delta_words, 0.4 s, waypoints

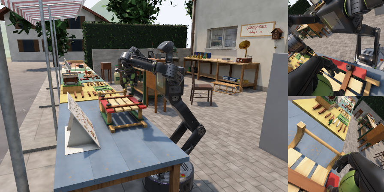R -168 367 1694, -1 100 0, -32 0 95, 41, tips 15 19 124, 24 75 125, 6 75 126, -10 40 66, -22 40 59. L -75 279 1362, 0 100 2, -27 1 -96, 41, tips 15 -19 124, 24 -75 125, 6 -75 125, -10 -41 66, -21 -39 60. Base. Camera 592, 0 25 97, 100 0 0

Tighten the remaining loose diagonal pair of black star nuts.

R left 1 open 1t500500500i500500500m500500500r500500499l500500500 L left 1 tipaway 0t500501500i500500500m500500500r500500499l500500500 B517410623
